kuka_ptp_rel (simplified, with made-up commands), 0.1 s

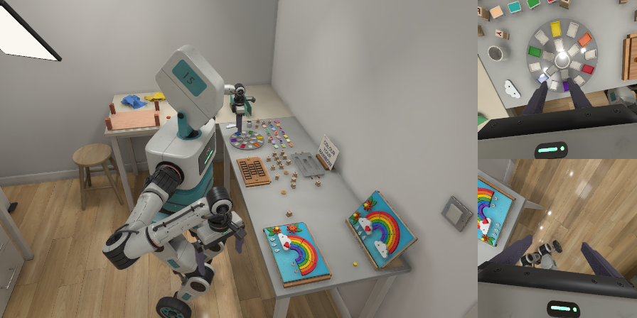R joints 140 83 -111 112 107 -115 72, 330 -420 232, 0 0 -100, -64 -77 0, 128. L joints 80 132 -84 106 -84 87 -2, 125 631 86, 0 0 -100, 39 -92 0, 52. Torso joints 299. Base. Camera 516 -984 1064, -19 78 -59, 97 25 2

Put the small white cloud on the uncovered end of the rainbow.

R: PTP_REL {A1 0.01, A2 -0.03, A3 0.00, A4 -0.08, A5 0.01, A6 -0.02, A7 -0.05}
L: PTP_REL {A1 -0.48, A2 -0.40, A3 -0.18, A4 -4.69, A5 0.39, A6 -0.08, A7 -1.82}
L: GRIP(52.4)
